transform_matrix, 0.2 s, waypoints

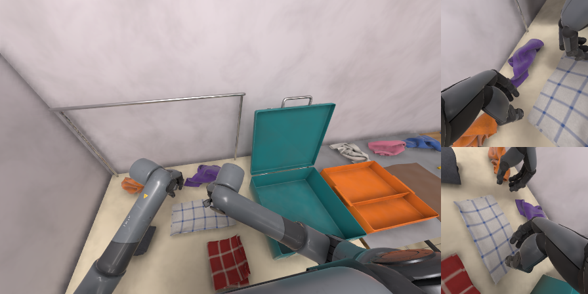R 386 -51 100, -29 -13 -95, 86 40 -32, 28, tips 17 24 123, 26 69 124, 6 69 125, -15 69 121. L 475 122 99, -20 9 -98, -88 42 22, 27, tips 17 -25 124, 25 -69 125, 6 -69 125, -15 -69 121. Base. Head -10 45. Camera 130 -14 682, 70 -12 -71, -17 -98 0
right matrix: -0.421 0.858 -0.294 0.386 0.907 0.400 -0.131 -0.051 0.005 -0.322 -0.947 0.100; gripper: 0.028; thumb: 0.017 0.024 0.123; index: 0.026 0.069 0.124; middle: 0.006 0.069 0.125; ring: -0.015 0.069 0.121
left matrix: -0.428 -0.882 -0.199 0.475 -0.904 0.419 0.085 0.122 0.008 0.216 -0.976 0.099; gripper: 0.027; thumb: 0.017 -0.025 0.124; index: 0.025 -0.069 0.125; middle: 0.006 -0.069 0.125; ring: -0.015 -0.069 0.121
base: 0.000 0.000 0.000
head: -0.174 0.786

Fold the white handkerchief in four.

right matrix: -0.621 0.742 -0.252 0.379 0.783 0.594 -0.183 -0.029 0.014 -0.311 -0.950 0.096; gripper: 0.027; index: 0.025 0.069 0.124; middle: 0.006 0.068 0.124; ring: -0.014 0.068 0.121
left matrix: -0.640 -0.752 -0.160 0.472 -0.768 0.630 0.115 0.126 0.014 0.196 -0.980 0.093; index: 0.025 -0.068 0.125; middle: 0.006 -0.068 0.125; ring: -0.014 -0.069 0.121
base: 0.000 0.000 0.001
